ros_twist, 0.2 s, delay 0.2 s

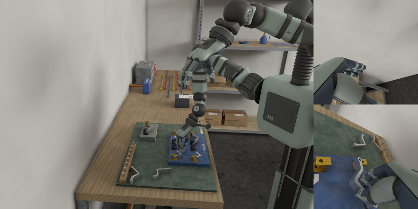R 342 -347 929, 0 0 -100, 100 9 0, 3, tips 13 32 105, 20 48 105, 5 47 106, -8 37 47. L 568 59 1414, 0 0 -100, -100 0 0, 81, tips 13 10 103, 18 -89 104, 3 -89 105, -11 -90 102. Base. Camera 951 604 1613, -40 -84 -38, -90 43 2

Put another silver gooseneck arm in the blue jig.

right_twist: {linear: {x: 0.000, y: 0.000, z: -0.025}, angular: {x: 0.00, y: 0.00, z: 0.00}}
right_gripper: {position: 0.000}
right_thumb: {thumb_x: 0.000, thumb_y: 0.000, thumb_z: 0.000}
right_index: {index_x: 0.000, index_y: 0.000, index_z: 0.000}
right_middle: {middle_x: 0.000, middle_y: 0.000, middle_z: 0.000}
right_ring: {ring_x: 0.000, ring_y: 0.000, ring_z: 0.000}
left_twist: {linear: {x: 0.000, y: 0.000, z: 0.000}, angular: {x: 0.00, y: 0.00, z: 0.00}}
left_gripper: {position: 0.081}
left_thumb: {thumb_x: 0.000, thumb_y: 0.000, thumb_z: 0.000}
left_index: {index_x: 0.000, index_y: 0.000, index_z: 0.000}
left_middle: {middle_x: 0.000, middle_y: 0.000, middle_z: 0.000}
left_ring: {ring_x: 0.000, ring_y: 0.000, ring_z: 0.000}
cmd_vel: {linear: {x: 0.000, y: 0.000}, angular: {z: 0.00}}
